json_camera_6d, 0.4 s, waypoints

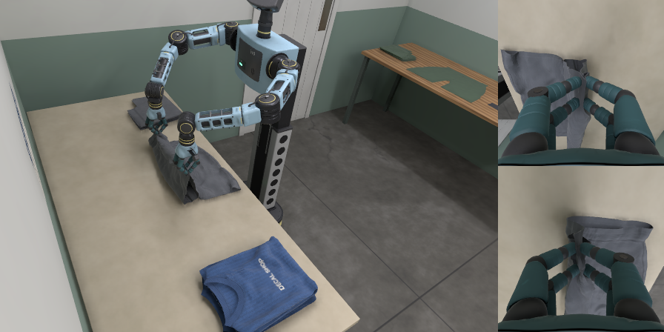R -459 -178 1729, -13 76 63, 83 -27 49, 0, tips 18 -11 128, 19 5 126, -19 8 128, -19 -8 128. L -256 10 1418, -12 76 64, -83 27 -48, 0, tips 19 10 128, 19 -6 127, -19 -8 128, -19 8 128. Base. Camera 1148, 12 -76 -64
{"right": {"position": [-0.459, -0.178, 1.729], "rotation": [-0.544, -0.587, 0.600, 0.830, -0.267, 0.491], "gripper": 0.000, "thumb": [0.018, -0.011, 0.128], "index": [0.019, 0.005, 0.126], "middle": [-0.019, 0.008, 0.128], "ring": [-0.019, -0.008, 0.128]}, "left": {"position": [-0.256, 0.010, 1.418], "rotation": [0.540, 0.589, -0.602, -0.833, 0.270, -0.483], "gripper": 0.000, "thumb": [0.019, 0.010, 0.128], "index": [0.019, -0.006, 0.127], "middle": [-0.019, -0.008, 0.128], "ring": [-0.019, 0.008, 0.128]}, "base": [0.000, 0.000, 0.000]}

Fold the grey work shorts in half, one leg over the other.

{"right": {"position": [-0.463, -0.178, 1.727], "rotation": [-0.544, -0.588, 0.599, 0.831, -0.278, 0.482], "gripper": 0.000, "thumb": [0.018, 0.015, 0.112], "index": [0.019, -0.027, 0.100], "middle": [-0.019, -0.028, 0.099], "ring": [-0.019, 0.028, 0.099]}, "left": {"position": [-0.260, 0.011, 1.415], "rotation": [0.540, 0.588, -0.602, -0.833, 0.270, -0.483], "gripper": 0.000, "thumb": [0.019, -0.016, 0.112], "index": [0.019, 0.027, 0.100], "middle": [-0.019, 0.029, 0.098], "ring": [-0.019, -0.028, 0.099]}, "base": [0.000, 0.000, 0.000]}
